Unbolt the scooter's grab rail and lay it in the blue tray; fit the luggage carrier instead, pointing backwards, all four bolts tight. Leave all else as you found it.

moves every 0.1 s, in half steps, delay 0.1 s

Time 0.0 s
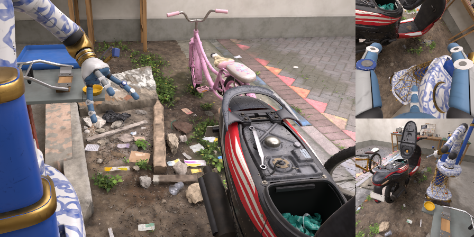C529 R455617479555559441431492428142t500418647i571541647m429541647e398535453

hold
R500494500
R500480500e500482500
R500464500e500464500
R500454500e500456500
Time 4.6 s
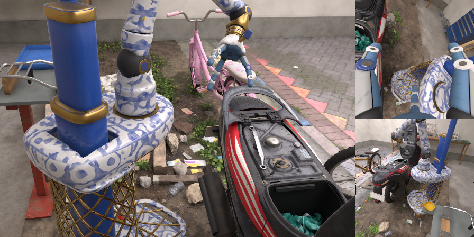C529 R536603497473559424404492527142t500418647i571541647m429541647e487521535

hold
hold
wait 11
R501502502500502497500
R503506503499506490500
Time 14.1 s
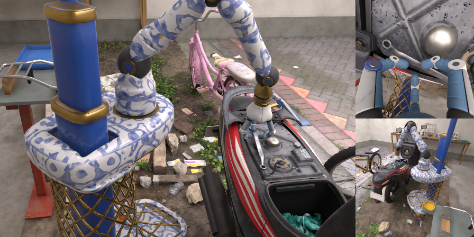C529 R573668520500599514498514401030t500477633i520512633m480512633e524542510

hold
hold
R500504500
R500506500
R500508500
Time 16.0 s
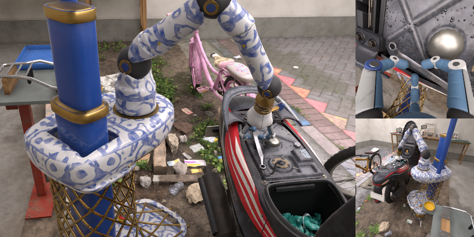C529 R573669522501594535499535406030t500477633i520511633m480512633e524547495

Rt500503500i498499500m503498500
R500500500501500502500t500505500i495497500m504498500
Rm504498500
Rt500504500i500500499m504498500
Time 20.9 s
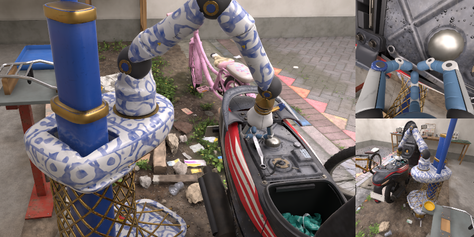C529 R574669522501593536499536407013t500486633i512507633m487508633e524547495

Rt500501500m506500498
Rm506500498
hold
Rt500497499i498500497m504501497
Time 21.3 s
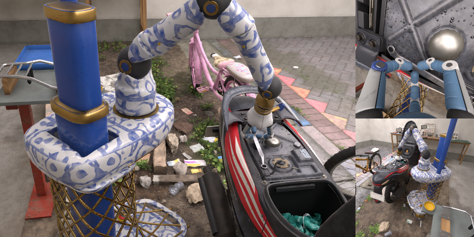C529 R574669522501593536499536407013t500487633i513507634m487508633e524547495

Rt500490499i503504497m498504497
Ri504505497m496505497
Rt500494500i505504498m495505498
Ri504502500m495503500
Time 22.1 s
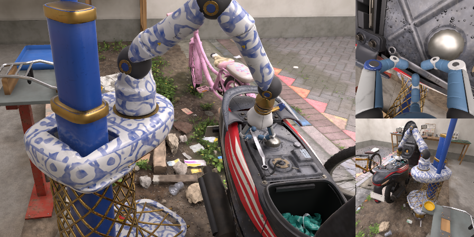C529 R574669522501593536498536407028t500478632i519511632m481511632e524547495

hold
hold
R497500500500492500500
R494500500500486500500
R494504500500490500500
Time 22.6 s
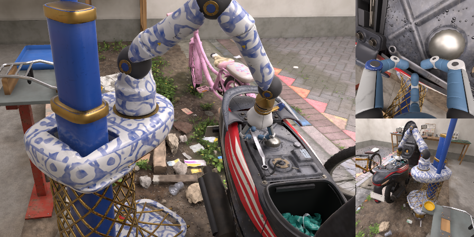C529 R573670522499593536504536407028t500478632i519511633m481511632e524547495

R496506498500496500500
R496504498
Ri500501500
hold
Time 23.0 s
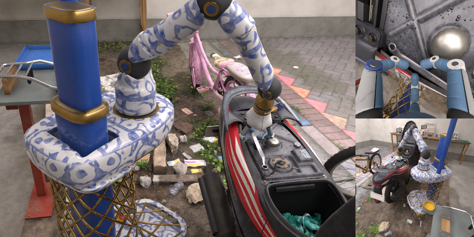C529 R572670522499593536505536407028t500478632i519510632m481511632e524547494

Rt500502500i497500500m502499500
Rt500505500i496499500m504498500
Ri496498500m504497500
Ri501500500m504497500
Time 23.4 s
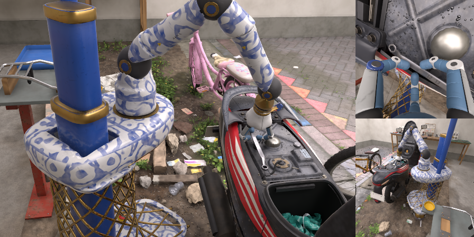C529 R572670522498593536505536407022t500482632i517510633m484509633e524547494

Rt500503501m504497500
hold
Rt500503501
Rt500499500i497499499m502499499
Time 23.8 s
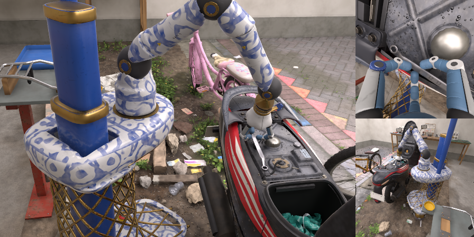C529 R572670522498593536505536407017t500485632i518510633m488507633e524547494

Rt500501499i493497497m505497497
Rt500504497i490495494m509495494
Ri491495495
hold
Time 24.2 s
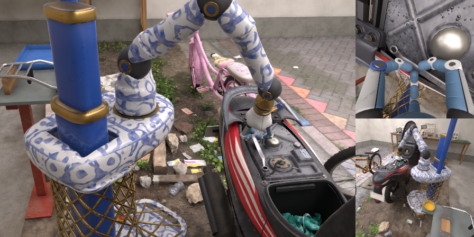C529 R572670522498593536505536407010t500489629i515507631m489504631e524548494

Rm508498495
hold
hold
R501494502
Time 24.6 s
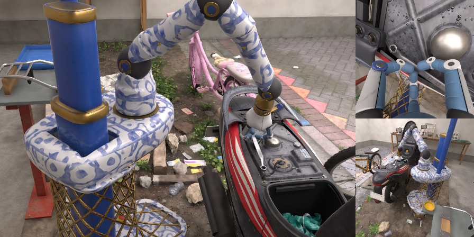C529 R572670522498593536505536407009t500490628i514506631m489503631e525548494

R501488502496500501500
R500482503492500499500
R500478503489500499500t500500501
R498484501492500499500t500497503i497500499m504501498
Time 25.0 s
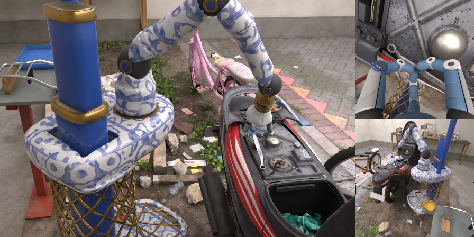C529 R572667522498595531505531405009t500490628i514506631m489503631e523544499

hold
hold
R501484502487500501500
R500470503477500498500i497500498
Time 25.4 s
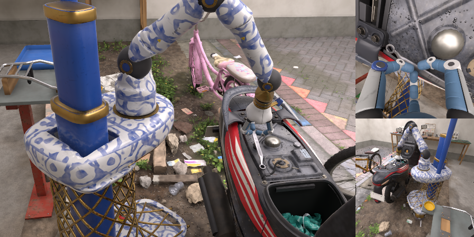C529 R572665522498596527505527404010t500489629i515507632m489504632e522542502

R500462503483500499500
R500462500
R500466500
R500472500
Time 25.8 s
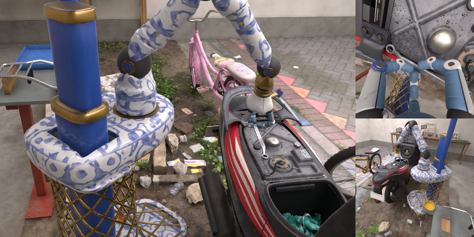C529 R572658522499598519505519402010t500489629i515507632m489504632e518537508

R501484504500502500500
R505492509500508500500
R506496519500514500500
R509498526500520500500
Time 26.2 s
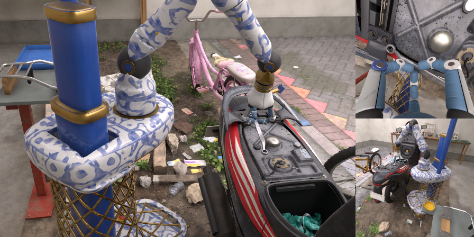C529 R573655524500598520499520402010t500489629i515507632m489504632e517535510

R512498535498528501500
R514496541498532501500
R517496547499536498500
R518498548499536498500
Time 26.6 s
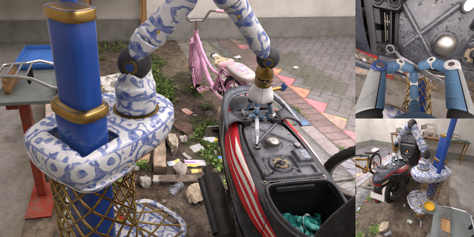C529 R576655533505598519476519405010t500489629i515507632m489504632e518535517

R515498548500536500500
R517500547500538500500
R517502547500538500500e505504533
R518504548500536500500
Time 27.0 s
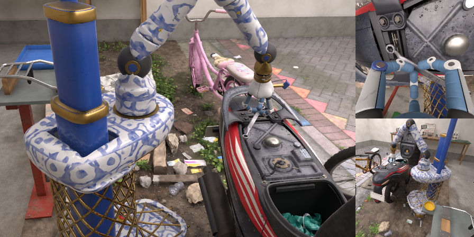C529 R581655544510598517448519417010t500489629i515507632m489504632e519535525

R517504547500536500500
R515504545499534498500
R513502536499528498500
R511502531500524500500
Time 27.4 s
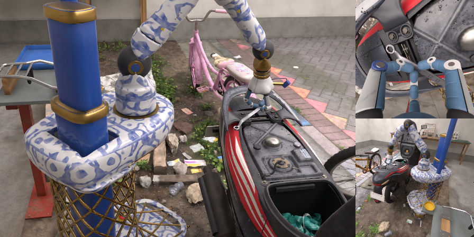C529 R584656553514598514431520430010t500489629i515507632m489504632e519537534

R508502522500518500500
R505502515500510500500
hold
hold
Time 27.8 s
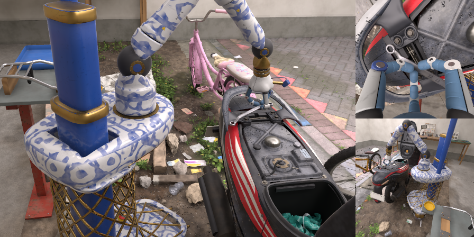C529 R585656556515598513425520436010t500489629i515507632m489504632e520538537

hold
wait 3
R502502499
R505508496500502500500
R506516495502502499500
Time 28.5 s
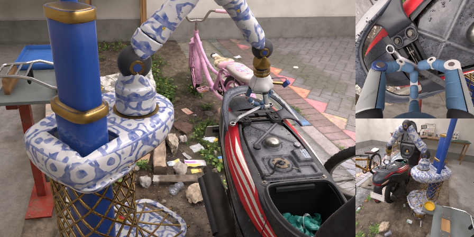C529 R585657556515598513425520437010t500489629i515507632m489504632e520538537

R506518492
R503516492502502499500
R503512495
R502510499502500496500
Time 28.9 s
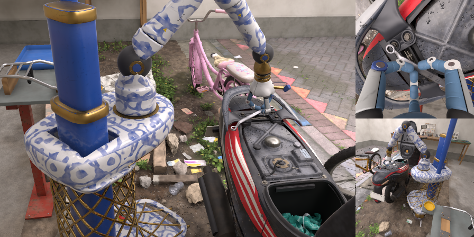C529 R587661554516598514425521438010t500489629i515507632m489504632e523540536

R502510499503500495500
R499508498498500501500
R499504498494500508500
R501500502492500509500
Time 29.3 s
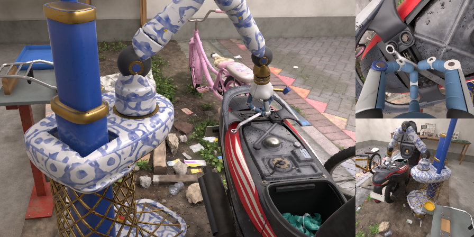C529 R587663554516598513425520438010t500489629i515507632m489504632e524541536

R501498502494500508500t500499502i495499498m505499497
R500498500495500504500
hold
R499500498
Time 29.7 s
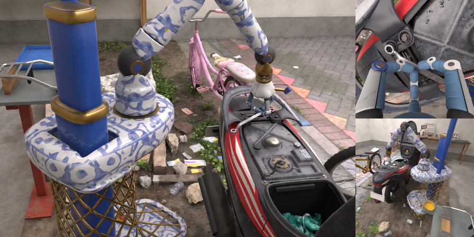C529 R587663554513599510424516437010t500490629i515507633m489505633e524542539

hold
hold
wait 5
R502500499500498500500
R503500500
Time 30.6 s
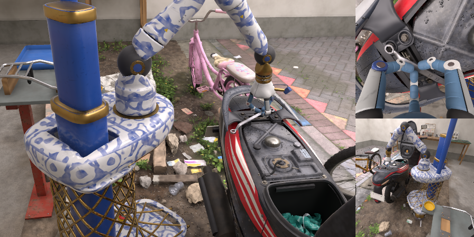C529 R587663554513599510424516437010t500490629i515508633m489505633e524542539

R503500503500498503500
R503500503
R503500503500500500500
hold
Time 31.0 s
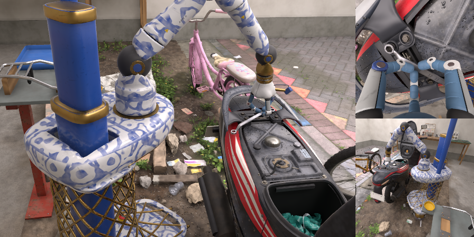C529 R587663554512599511425516436010t500490629i515508633m489505633e525543539

R501498502
R504498499498496501500
R504500499497494503500
R504500499495494504500
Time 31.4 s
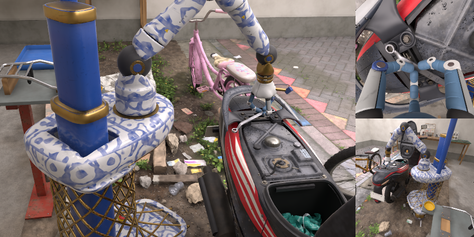C529 R588663554511599510426515434010t500490629i514508633m489505633e525543539

R504500499494494505500
R501500502495502507500
R497500505495510507500
R495500507494512505500
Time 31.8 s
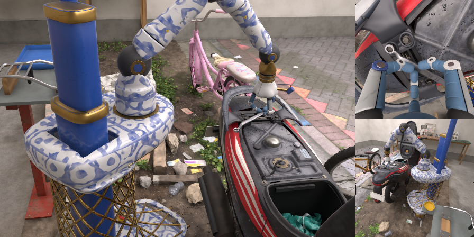C529 R588663555507600506425509435010t500490629i515508633m489505633e526545542

R495500507495512504500
R500502500497502503500
R502500496498492501500
R500500494502494499500
